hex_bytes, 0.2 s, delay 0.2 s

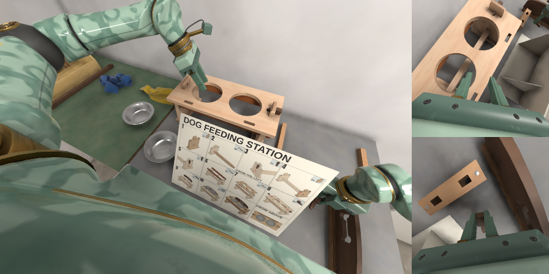R 388 518 75, -1 100 -1, 72 0 -70, 17. L -9 310 424, 47 88 -7, -10 -2 -99, 38. Base. Camera 573, 0 84 54, 100 0 0

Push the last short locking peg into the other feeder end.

8AA8B764F800800800FF5800800800800800800A81800800800
